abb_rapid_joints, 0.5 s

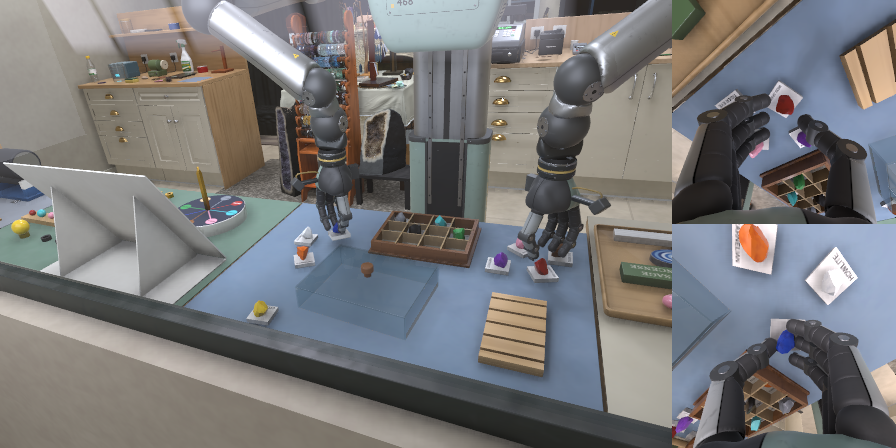R joints 84 30 -125 115 -56 -20 -58, 370 -153 857, 0 -1 -100, -66 -75 1, 18, tips 0 -16 144, 23 12 145, 0 19 147, -23 12 145. L joints 85 53 -125 117 -54 -20 -70, 376 273 864, 0 -1 -100, 78 -62 1, 32, tips 0 25 144, 23 -24 146, 0 -25 147, -23 -24 146. Torso joints 858. Base. Camera 1168 245 1310, -80 -40 -45, -41 91 -9
T_ROB_R: MoveAbsJ [83.9,30.4,-125.5,115.3,-56.5,-20.4,-58.2], vmax, fine, tool0;
T_ROB_R: g_MoveTo 17.9;
T_ROB_R: Set_thumb [0.0,-16.4,144.4];
T_ROB_R: Set_index [23.0,11.8,145.1];
T_ROB_R: Set_middle [0.0,19.2,147.2];
T_ROB_R: Set_ring [-23.0,11.8,145.1];
T_ROB_L: MoveAbsJ [84.6,53.3,-125.2,116.9,-54.3,-19.6,-70.3], vmax, fine, tool0;
T_ROB_L: g_MoveTo 32.3;
T_ROB_L: Set_thumb [0.0,25.3,144.5];
T_ROB_L: Set_index [23.0,-23.8,146.3];
T_ROB_L: Set_middle [0.0,-24.6,147.1];
T_ROB_L: Set_ring [-23.0,-23.7,146.2];
Set_torso [857.9];
Set_base [0.0,0.0,0.0];

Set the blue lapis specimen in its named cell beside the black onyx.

T_ROB_R: MoveAbsJ [82.0,16.7,-117.9,109.1,-65.1,-13.6,-30.4], vmax, fine, tool0;
T_ROB_R: g_MoveTo 3.1;
T_ROB_R: Set_thumb [0.0,-11.3,142.8];
T_ROB_R: Set_index [23.0,11.6,145.1];
T_ROB_R: Set_middle [0.0,10.0,144.2];
T_ROB_R: Set_ring [-23.0,11.6,145.1];
T_ROB_L: MoveAbsJ [84.8,53.4,-125.2,117.1,-54.4,-19.5,-70.2], vmax, fine, tool0;
T_ROB_L: Set_thumb [0.0,25.5,144.4];
T_ROB_L: Set_index [23.0,-23.9,146.3];
T_ROB_L: Set_middle [0.0,-24.6,147.0];
T_ROB_L: Set_ring [-23.0,-23.2,146.3];
Set_torso [856.7];
Set_base [-0.1,0.0,0.0];
